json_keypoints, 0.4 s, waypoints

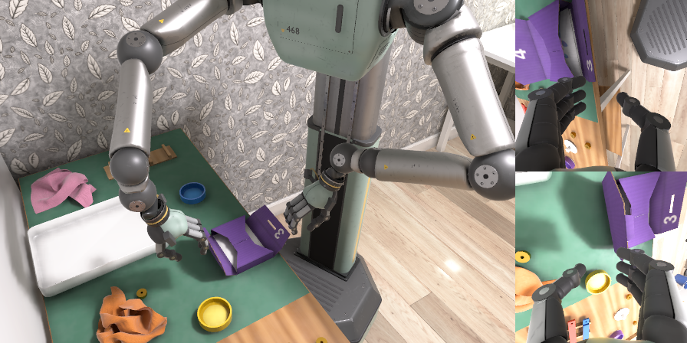R 535 -96 890, -29 19 -94, -78 53 35, 46, tips 0 -33 145, 23 31 146, 0 31 147, -23 30 146. L 268 73 843, 36 -28 -89, -71 53 -46, 46, tips 0 33 145, 23 -31 146, 0 -31 147, -23 -31 146. Base. Camera 982 449 1705, -62 -45 -64, -58 82 -2
{"right": {"points": [570.5, -119.0, 1002.9, 561.0, -113.8, 879.0, 509.9, -79.0, 901.8], "thumb": [0.0, -32.6, 145.0], "index": [23.0, 31.2, 146.4], "middle": [0.0, 31.0, 146.5], "ring": [-23.0, 30.5, 146.2]}, "left": {"points": [224.1, 106.4, 950.1, 243.8, 90.8, 828.2, 291.3, 55.4, 858.5], "thumb": [0.0, 33.1, 144.9], "index": [23.0, -31.0, 146.3], "middle": [0.0, -31.1, 146.5], "ring": [-23.0, -30.8, 146.2]}, "base": [0.0, 0.0, 0.000]}

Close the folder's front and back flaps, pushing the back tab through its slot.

{"right": {"points": [586.8, -108.6, 928.5, 576.6, -103.8, 804.6, 521.5, -76.6, 827.6], "thumb": [0.0, -32.9, 145.0], "index": [23.0, 31.1, 146.3], "middle": [0.0, 31.2, 146.4], "ring": [-23.0, 30.3, 145.8]}, "left": {"points": [196.4, 111.7, 907.3, 220.5, 99.1, 785.8, 274.0, 74.4, 817.2], "thumb": [0.0, 33.4, 144.9], "middle": [0.0, -31.2, 146.6], "ring": [-23.0, -31.1, 146.3]}}
